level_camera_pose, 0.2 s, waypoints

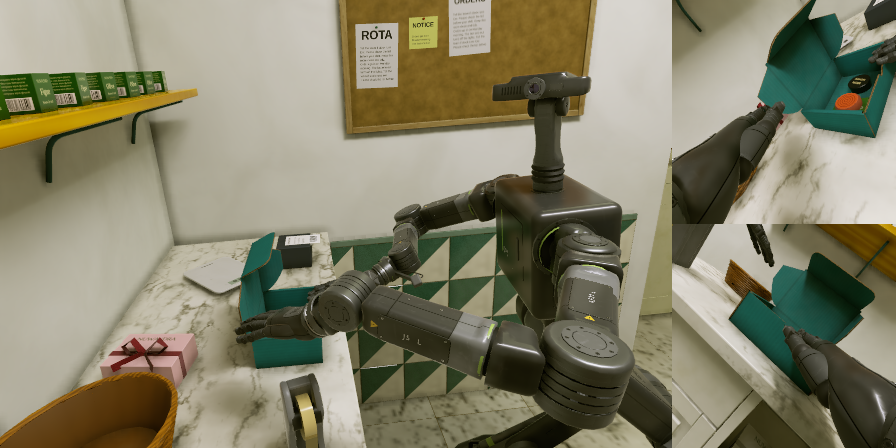R -20 601 970, -49 85 -21, -77 -53 -35, 31, tips 55 104 74, 26 145 95, 5 154 102, -18 144 98, -40 124 83. L -115 488 665, -19 97 14, 80 24 -55, 30, tips 56 -104 74, 27 -144 97, 5 -153 102, -18 -145 98, -40 -121 88. Base. Camera 608, -2 34 94, 100 7 0
R495650493451585479423447465031t500500500i500500500m500500500r500500500l500500500 L471622416481597514580524445030t500500500i500500500m500500500r500500500l500500500 B500500500

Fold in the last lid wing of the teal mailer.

R495653493455587480421450464028t501500500i502496504l500497502 L462621413481597515577524441030r500499500l499497496
